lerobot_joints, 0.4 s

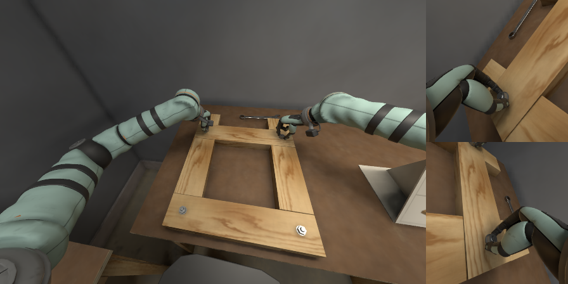R joints 88 61 -80 85 111 -50 7, 616 -164 50, 0 0 -100, 69 73 0, 5, tips 11 26 105, 13 52 105, 5 36 57. L joints 67 47 -45 97 73 -92 74, 607 147 51, 0 0 -100, -99 15 0, 5, tips 13 -27 104, 13 -52 105, 6 -37 56. Torso joints 201. Base. Camera 170 17 461, 66 15 -74, 19 -98 -3
{"right_j1.pos": 88.5, "right_j2.pos": 60.6, "right_j3.pos": -80.1, "right_j4.pos": 84.8, "right_j5.pos": 110.8, "right_j6.pos": -49.8, "right_j7.pos": 7.1, "right_grip.pos": 7, "right_thumb_x.pos": 11.5, "right_thumb_y.pos": 26.1, "right_thumb_z.pos": 104.6, "right_index_x.pos": 13.3, "right_index_y.pos": 51.6, "right_index_z.pos": 105.1, "right_middle_x.pos": 5.2, "right_middle_y.pos": 36.5, "right_middle_z.pos": 57.3, "left_j1.pos": 66.7, "left_j2.pos": 47.0, "left_j3.pos": -44.8, "left_j4.pos": 96.7, "left_j5.pos": 73.3, "left_j6.pos": -92.4, "left_j7.pos": 73.8, "left_grip.pos": 6, "left_thumb_x.pos": 13.1, "left_thumb_y.pos": -27.1, "left_thumb_z.pos": 104.4, "left_index_x.pos": 13.3, "left_index_y.pos": -52.1, "left_index_z.pos": 104.8, "left_middle_x.pos": 5.7, "left_middle_y.pos": -37.1, "left_middle_z.pos": 55.6, "t1.pos": 201.2, "forward.pos": 0.0, "left.pos": 0.0, "turn_left.pos": 0.0}

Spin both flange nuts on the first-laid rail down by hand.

{"right_j1.pos": 95.9, "right_j2.pos": 60.6, "right_j3.pos": -90.4, "right_j4.pos": 93.9, "right_j5.pos": 82.9, "right_j6.pos": -52.8, "right_j7.pos": 63.5, "right_grip.pos": 0, "right_thumb_x.pos": 14.6, "right_thumb_y.pos": 38.2, "right_thumb_z.pos": 101.2, "right_index_x.pos": 14.3, "right_index_y.pos": 42.6, "right_index_z.pos": 102.1, "right_middle_x.pos": 5.2, "right_middle_y.pos": 37.5, "right_middle_z.pos": 55.1, "left_j1.pos": 65.1, "left_j2.pos": 48.3, "left_j3.pos": -40.5, "left_j4.pos": 89.8, "left_j5.pos": 88.3, "left_j6.pos": -79.2, "left_j7.pos": 30.4, "left_grip.pos": 0, "left_thumb_x.pos": 13.4, "left_thumb_y.pos": -38.4, "left_thumb_z.pos": 100.6, "left_index_x.pos": 14.9, "left_index_y.pos": -42.9, "left_index_z.pos": 101.8, "left_middle_x.pos": 5.7, "left_middle_y.pos": -38.2, "left_middle_z.pos": 52.6, "t1.pos": 200.9, "forward.pos": 0.1, "left.pos": 0.0, "turn_left.pos": 0.0}
